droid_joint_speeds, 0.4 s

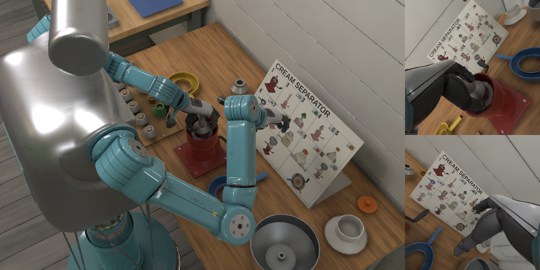R joints 45 36 -32 125 32 -103 45, 480 -207 290, 0 0 -100, 100 0 0, 96, tips 15 -12 123, 21 106 124, 4 106 125. L joints 37 17 -66 119 5 -93 55, 390 0 160, 3 0 -100, -96 28 -3, 53, tips 15 -12 124, 21 -80 126, 4 -81 125. Torso joints 342. Base. Camera -68 -804 1333, 30 53 -80, 86 -51 -1

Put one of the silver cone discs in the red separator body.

[0.00, 0.00, 0.00, 0.00, 0.00, 0.00, 0.00, 0.00, 0.000, 0.000, 0.000, 0.000, 0.000, 0.000, 0.000, 0.000, 0.000, -0.02, 0.01, -0.02, -0.03, -0.02, 0.05, 0.01, 0.60, -0.002, 0.004, -0.001, 0.000, 0.000, 0.000, 0.000, -0.005, 0.002, 0.001, 0.000, 0.000, 0.000]
